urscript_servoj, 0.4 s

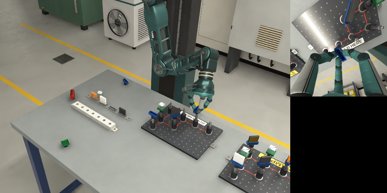R joints -88 7 122 -34 -105 -140, 151 328 968, 0 -5 -100, -86 -51 2, 12, tips 0 -12 151, 18 10 153, -9 5 151. Torso joints 762. Base. Camera 1097 783 1768, -63 -51 -59, -64 77 2
servoj([-1.5390, 0.1280, 2.1241, -0.5983, -1.8259, -2.4408])
rq_move(233)
set_thumb([0.000, -0.012, 0.151])
set_index([0.018, 0.010, 0.153])
set_middle([-0.009, 0.005, 0.151])
set_torso([0.762])
set_base([0.000, 0.000, 0.0000])

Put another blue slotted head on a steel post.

servoj([-1.5731, 0.1559, 2.0575, -0.6569, -1.8422, -2.4301])
rq_move(255)
set_thumb([0.000, -0.009, 0.150])
set_index([0.009, 0.005, 0.149])
set_middle([-0.005, 0.003, 0.149])
